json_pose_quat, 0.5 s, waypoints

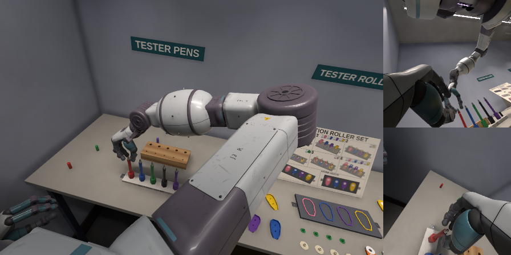R 572 43 994, -2 -11 -99, 20 97 -11, 23, tips 21 36 153, 33 79 154, 9 79 154. L 292 178 966, 78 -57 -26, -21 15 -97, 30, tips 22 -33 154, 30 -83 155, 6 -84 154. Base. Camera 74 -304 1598, 79 13 -60, 23 -97 8
{"right": {"position": [0.572, 0.043, 0.994], "rotation": [0.003, -0.098, -0.994, 0.054], "gripper": 0.023, "thumb": [0.021, 0.036, 0.153], "index": [0.033, 0.079, 0.154], "middle": [0.009, 0.079, 0.154]}, "left": {"position": [0.292, 0.178, 0.966], "rotation": [0.273, -0.361, 0.708, -0.543], "gripper": 0.030, "thumb": [0.022, -0.033, 0.154], "index": [0.030, -0.083, 0.155], "middle": [0.006, -0.084, 0.154]}, "base": [0.000, 0.000, 0.000]}

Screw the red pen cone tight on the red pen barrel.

{"right": {"position": [0.574, 0.042, 0.993], "rotation": [-0.010, 0.234, -0.971, 0.052], "gripper": 0.022, "middle": [0.009, 0.080, 0.154]}, "left": {"position": [0.293, 0.177, 0.966], "index": [0.030, -0.083, 0.154], "middle": [0.006, -0.083, 0.154]}}
